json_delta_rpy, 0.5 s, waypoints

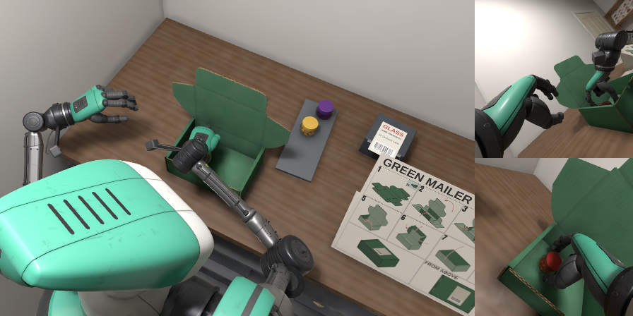R 496 115 48, 12 3 -99, 97 22 13, 61, tips 15 13 124, 24 87 125, 6 90 125, -10 40 58, -22 41 52. L 446 298 173, 60 -57 -56, -40 40 -83, 37, tips 15 -21 124, 24 -73 125, 6 -72 125, -10 -40 66, -22 -39 60. Base. Camera -80 -235 1124, 48 20 -85, 45 -89 5

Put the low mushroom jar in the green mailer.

{"right": {"position": {"x": -2.3, "y": -14.0, "z": 70.4}, "rotation": {"roll": 0.1, "pitch": 0.0, "yaw": 0.0}, "grip": 0.67, "thumb": {"thumb_x": 0.1, "thumb_y": -5.3, "thumb_z": -0.2}, "index": {"index_x": 0.0, "index_y": 0.5, "index_z": -0.1}, "middle": {"middle_x": 0.0, "middle_y": -3.4, "middle_z": 0.0}, "ring": {"ring_x": 0.0, "ring_y": -0.3, "ring_z": 5.9}, "little": {"little_x": 1.3, "little_y": -2.1, "little_z": 6.4}}, "left": {"position": {"x": -0.9, "y": -0.3, "z": -0.3}, "rotation": {"roll": 0.2, "pitch": 0.1, "yaw": -0.6}, "thumb": {"thumb_x": -0.1, "thumb_y": 0.0, "thumb_z": 0.1}, "index": {"index_x": 0.0, "index_y": 0.2, "index_z": 0.2}, "middle": {"middle_x": 0.0, "middle_y": 0.2, "middle_z": 0.2}, "ring": {"ring_x": 0.9, "ring_y": 0.0, "ring_z": 0.7}, "little": {"little_x": 0.7, "little_y": 0.2, "little_z": -0.5}}, "base": {"forward": -0.2, "left": 0.0, "turn_left": 0.0}}
